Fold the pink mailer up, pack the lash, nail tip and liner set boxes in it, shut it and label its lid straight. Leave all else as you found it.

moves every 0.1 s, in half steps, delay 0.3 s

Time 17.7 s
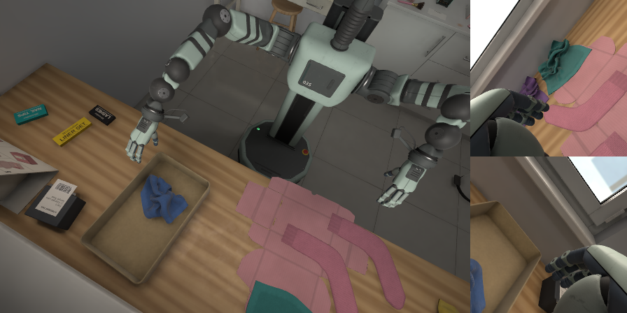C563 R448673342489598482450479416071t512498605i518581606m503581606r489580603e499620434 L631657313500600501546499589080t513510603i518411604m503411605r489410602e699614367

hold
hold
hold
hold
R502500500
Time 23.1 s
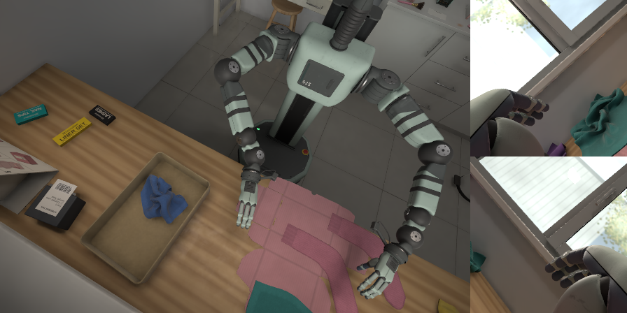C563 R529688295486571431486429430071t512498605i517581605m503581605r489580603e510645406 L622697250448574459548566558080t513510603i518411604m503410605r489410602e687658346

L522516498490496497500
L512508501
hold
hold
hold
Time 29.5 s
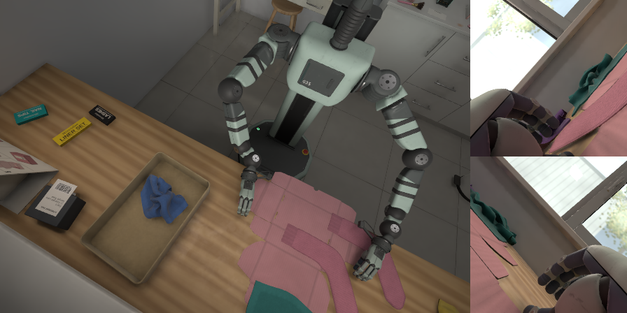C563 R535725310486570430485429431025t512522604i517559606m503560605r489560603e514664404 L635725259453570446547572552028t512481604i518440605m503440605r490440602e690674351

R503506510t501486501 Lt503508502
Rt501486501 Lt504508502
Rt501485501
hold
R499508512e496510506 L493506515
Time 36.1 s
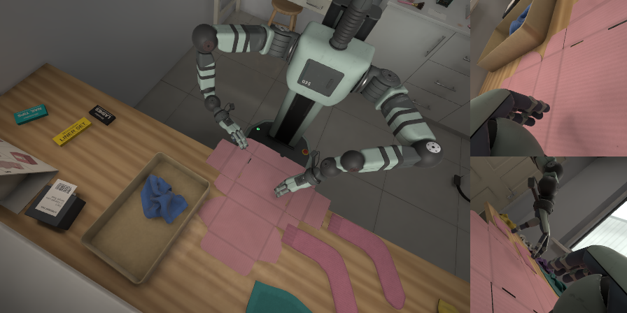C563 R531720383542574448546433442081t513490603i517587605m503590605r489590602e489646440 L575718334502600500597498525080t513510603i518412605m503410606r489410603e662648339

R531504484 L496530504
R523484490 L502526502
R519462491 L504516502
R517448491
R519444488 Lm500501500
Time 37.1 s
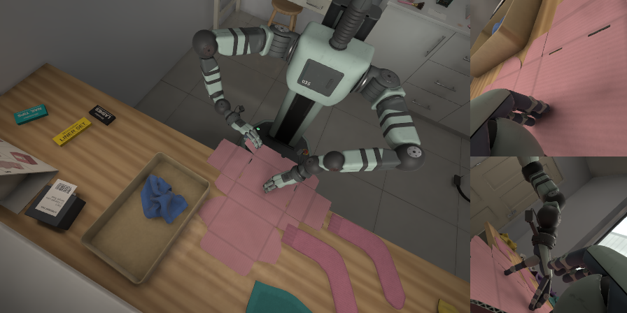C563 R545713379547571448547430447081t513488603i517587605m503590605r489590602e491640435 L569728339501600500597500525080t513510603i518412605m503409604r489410603e657654338

R551500470511500509500 Lm500503501
R549514470509500509500 Lm500503502
R546526474509500509500
R540534477507500509500
R534542481507500507500t500501500
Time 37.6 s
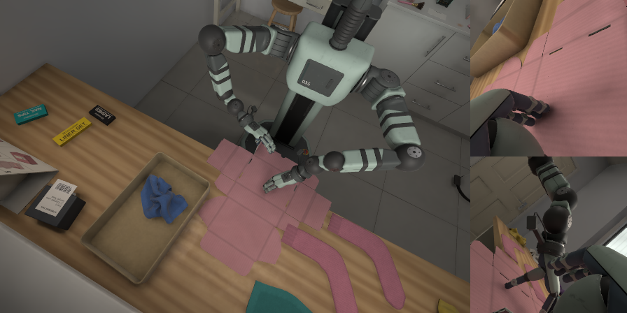C563 R558710371541579454552439441081t513490603i517587605m503590605r489590602e499633424 L569728339500600500597500525080t513510603i518412605m503409604r489410603e657654338

R527546484507500507500 Lm500504501
R515530491
hold
Rt501500500
Rt500500499
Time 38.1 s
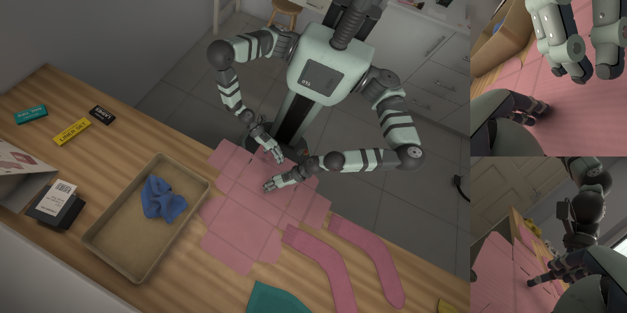C563 R567720366536585461556447436081t513490603i517587605m503590605r489590602e505638413 L569728339500600500597500525080t513510603i518412605m503410605r489410603e657654338

hold
Lm500504502
Rt500501501
R502500500t500503501 Lm500505502
Rt501504502
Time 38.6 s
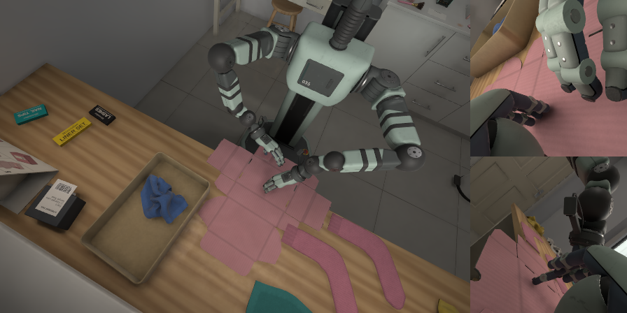C563 R567721366535585460556447436081t513490602i517588605m503590605r489590602e505638414 L569728339500600500597500525080t513510603i518412605m503410605r489410603e657654338

Rt501505501
Rt501505501
hold
Lm500505501
Rt500499500
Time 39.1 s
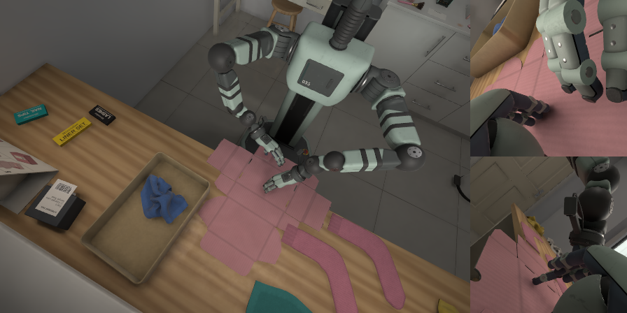C563 R567721366535585461556447436081t513494604i517588605m503590605r489590602e505638413 L569728339500600500597500525080t513510603i518412605m503410606r489410603e657654338

Rt500499499
hold
R500500500t500499499
hold
R500500500
hold
Lm501505501
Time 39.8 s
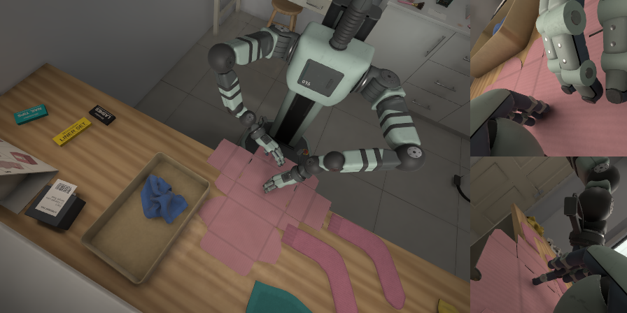C563 R567721366535585460556447436081t514495603i518588605m503590605r489590602e505638413 L569728339500600500597500524080t513510603i518412605m503410605r489410603e657654338

Rt499499500
hold
Lm500506501
hold
hold
Rt498499500
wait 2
R498496502
R496484504498500498500
R496474506496500496500 Lm500506502
R494472505494500496500t499500500
R491474507494500496500t500501500
R489476507494500496500
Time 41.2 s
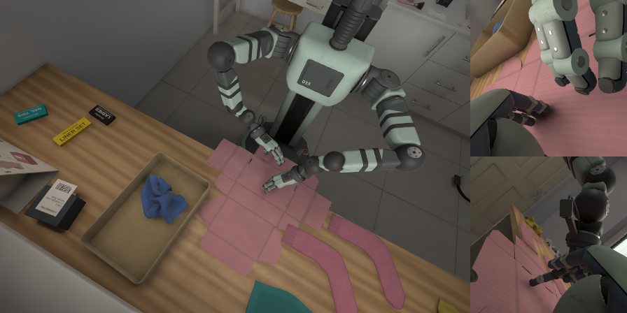C563 R566718366536584459555445437081t512494603i518588605m503590605r489590602e504636415 L569728339500600500597500524080t513510603i518412605m503410605r489410603e657654338

R487478509494500496500t501499500 Lm500507502
R485478511494500496500t501496500
R485478513494500496500
R483482513494500496500t500497500
R481486512494500496500
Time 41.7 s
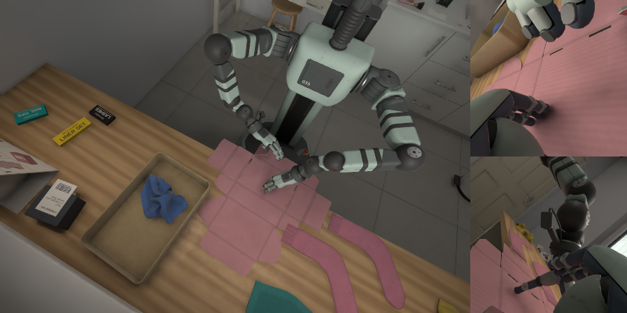C563 R563711368540580455553440440081t512493603i518588605m503590605r489590602e501633421 L569728339500600500597500524080t513510603i518412605m503410605r489410603e657654338

R479488514495500494500
R475488516495500494500
R471488516494500496500
R457482517492502495500
R435474515491506491500
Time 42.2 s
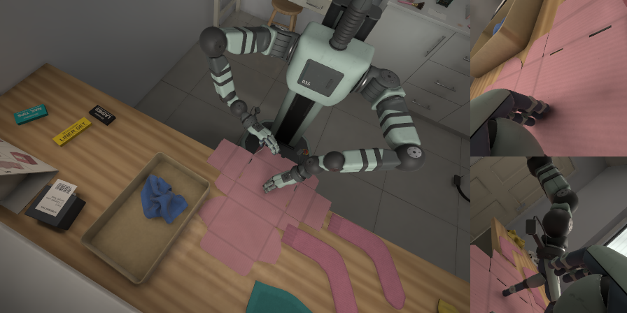C563 R557707372544576451550434443081t513490603i518588605m503590605r489590602e496633428 L569728339500600500597500524080t513510603i518412605m503410605r489410603e657654338

R420476498491510491500
R416488469491512493500
R416498447492514495500 L506510502498500498500m501506501
R417500435494516496500i500501500 L508510505492500501500
R417500433494516496500 L509508507486500503500
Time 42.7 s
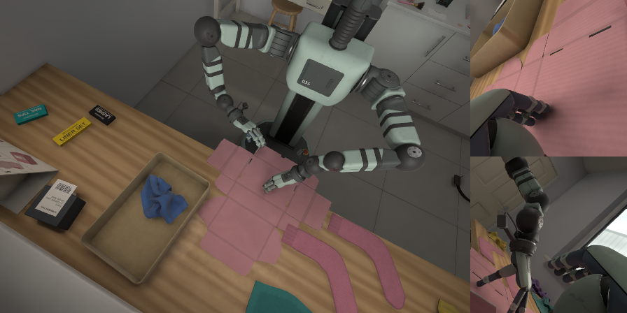C563 R539702371545568442542427446081t513490603i518588605m503590605r489590602e491634439 L569728339500600500597500525080t513510603i518412605m503410605r489410603e657654338

R419500433492516495500 L509504507484500505500
R421506433492514497500 L510504505483500507500e518520501
R423514432494512498500 L510506505483500509500m500501500e520520502
R433526432496508498500 L510506505483500511500t501501500m500499500e518516503
R445540435498506500500 L508506503483500511500m500498500e520522504
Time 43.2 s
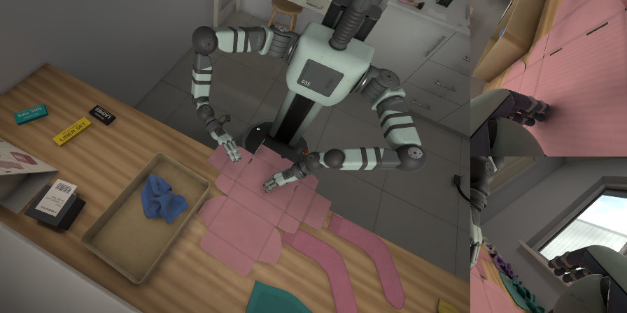C563 R516703353539563433531422445081t513490603i518589604m503590605r489590602e490644437 L569728340495599487597508524080t512510603i518412605m504415606r489410603e660656338

R462554451 L508506503483500509500m500497499
R484564473 L508506503483500511500m500496499
R507554487 L508508503487500509500t502502500m499496499
R527528486
R539506483 L506508500498500502500m499497499
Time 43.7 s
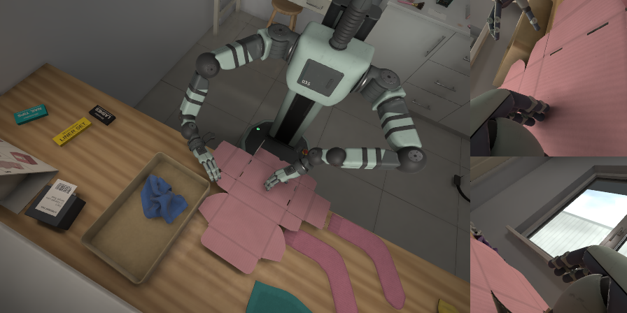C563 R502714339537561430528421445081t513490603i518589604m503590605r489590602e495666428 L569727340486595472595520522080t512510603i518412605m504413606r489410603e664659339

R541500483
R533500487 L506508498502500498500
L504508496510500495500m500499500
L502506496515500491500t502503499
L500506496517500489500
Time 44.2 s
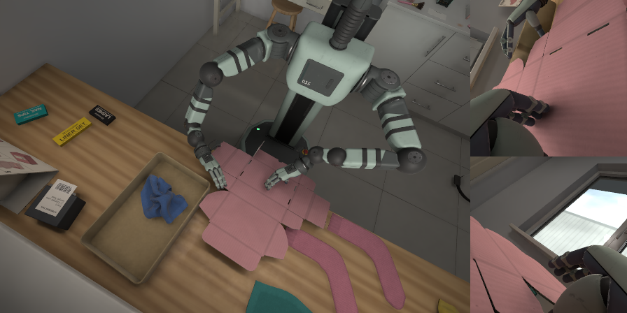C563 R510718335537561430528421445081t512489603i518589604m503590605r489590602e497667424 L570727340485594470595522522080t512510603i518412605m503409604r489410603e665660339

R504496500502500500500 L500506496517500491500m500500501
R508492501t501501500 L502506496517500491500
R510488499504500502500 L502506498519500491500t502501500m500501501
R510486497506500502500t502501500 L502506498519500489500
R510484497506500502500 L502506498517500489500t502500500
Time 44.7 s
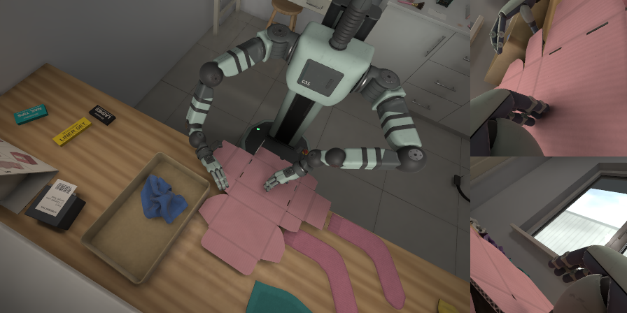C563 R511718334537562431528422445081t512489603i518589604m503590605r489590602e497666424 L569728340493599484597510524080t513512603i518412605m503409605r489410603e661656338

R512484497506500504500 L502506498517500491500
R510486497 L502506500515500493500m501501501
L504508500t500499500
R502500500502500500500 Lt499499501m501501501
R502500500
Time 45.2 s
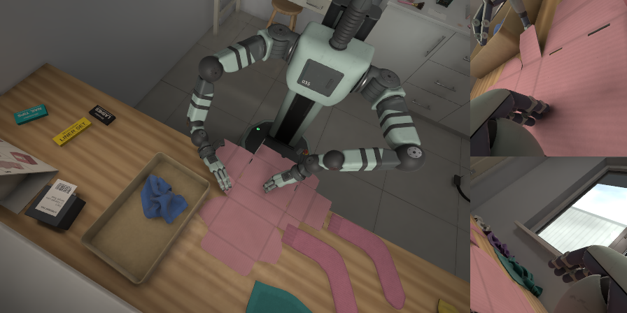C563 R513714333535566433530425441081t513490603i518589604m503590605r489590602e496658423 L569728339501600499597500525080t514511603i518412605m503410605r489410603e657653338

Lt499500500
hold
R508492495504500502500t501501500
R519484488508500505500t501502500
R532476480512500505500
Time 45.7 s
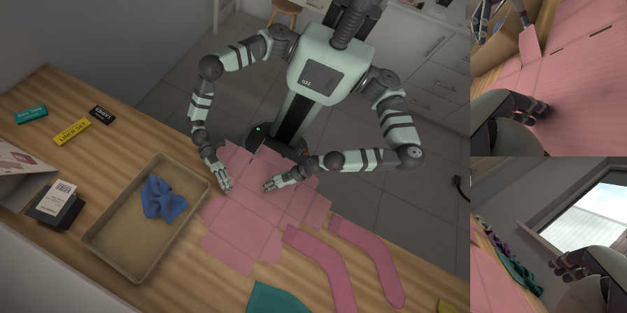C563 R514714333535567434530425441081t513490603i518589604m503590605r489590602e496658423 L569728339500600500597500525080t513511603i518412605m503410605r489410603e657654338

R540476473513500507500t501502500
R547480470513500507500t501503500
R549488470511500507500t501503501
R548500472511500507500
R546510472512500505500
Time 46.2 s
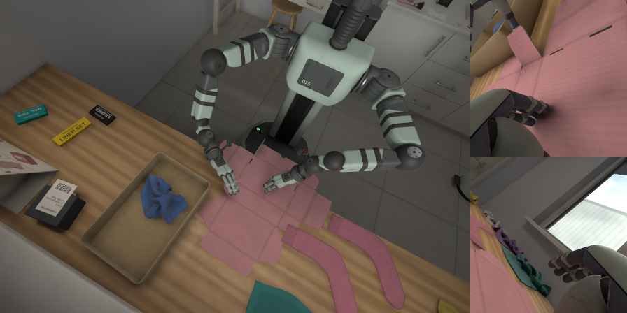C563 R522710328531575441534433434081t513492603i518589604m503590605r489590602e500646418 L569728339500600500597500525080t513511603i518412605m503410605r489410603e657654338

R542520473510500505500
R540530475510500505500
R534538479510500505500
R527546484510500505500
R517536489t501500500
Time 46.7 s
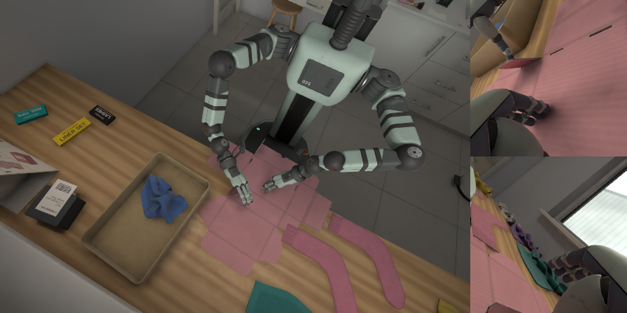C563 R533714320527582449538442427081t513493603i518589604m503590605r489590602e507643410 L569728339500600500597500525080t513511603i518412605m503410605r489410603e657654338

R508516497502502502500
Rt501501500
R502508500500500500500
hold
Rt502501500
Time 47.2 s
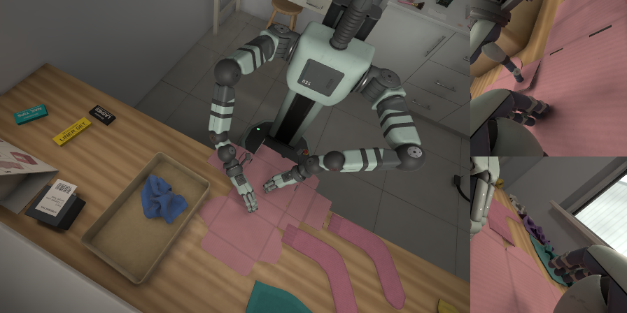C563 R537720318524585453539447425081t512493603i518589604m503590605r489590602e510646406 L569728339500600499597500525080t513511603i518412605m503410605r489410603e657654338

Lm501502501
hold
Rt502501501
hold
hold
Rt502501500
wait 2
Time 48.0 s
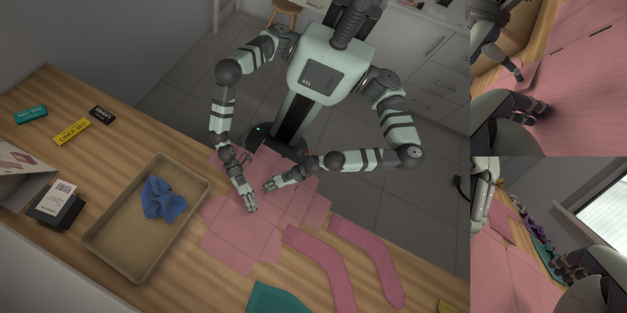C563 R537720318524585453539447424081t513493603i518589604m503590605r489590602e511646406 L569728339500600500597500525080t513511603i518412605m504410605r489410603e657654338

Rt503501500
hold
R500500504498500498500
R498488506496500496500
R494478505492500495500t502500500
R491472507492500497500
R489472509492500497500t499500500
R487474509494500496500 Lm500502502
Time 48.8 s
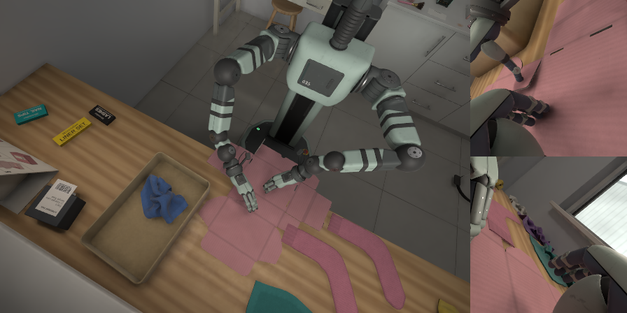C563 R537718318526584452538445426081t515493603i518589604m503590605r489590602e509645407 L569728339500600500597500525080t513511603i518412605m504410605r489410603e657654338

R485476511494500496500
R485478513494500498500t498498501
R483480513492500497500t498497501 Lm500502501
R481482512492500497500t498497500
R481486514494500496500e482506521
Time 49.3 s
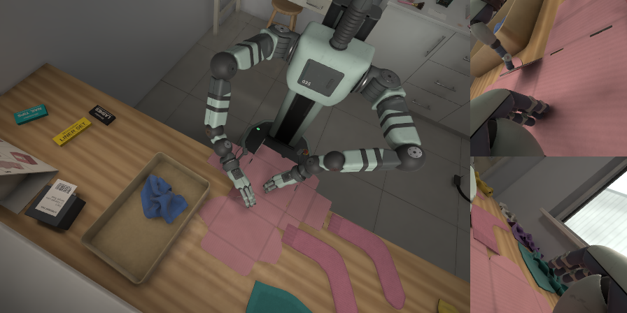C563 R533711321528580447537440429081t514493603i518589604m503590605r489590602e506642411 L569728339500600500597500525080t513511603i518412605m503410606r489410603e657654338

R479488516494500496500
R477490516494500498500
R475490516494500498500
R470492520496500498500
R468494521
